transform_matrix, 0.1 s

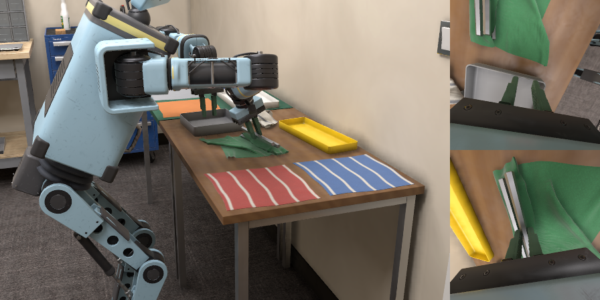R 504 2 823, 36 7 -93, -91 -18 -37, 14. L 382 165 867, 2 -14 -99, -100 -9 -1, 29. Base. Camera -106 -1612 1381, 28 90 -34, 95 -30 -1
right matrix: 0.196 -0.913 0.359 0.504 -0.981 -0.181 0.073 0.002 -0.002 -0.366 -0.930 0.823; gripper: 0.014
left matrix: 0.085 -0.996 0.018 0.382 -0.987 -0.086 -0.139 0.165 0.140 -0.006 -0.990 0.867; gripper: 0.029
base: 0.000 0.000 0.000

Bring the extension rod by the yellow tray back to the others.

right matrix: 0.196 -0.912 0.359 0.503 -0.981 -0.182 0.073 0.005 -0.001 -0.366 -0.930 0.821; gripper: 0.007
left matrix: 0.085 -0.996 0.018 0.382 -0.987 -0.087 -0.139 0.165 0.140 -0.006 -0.990 0.867
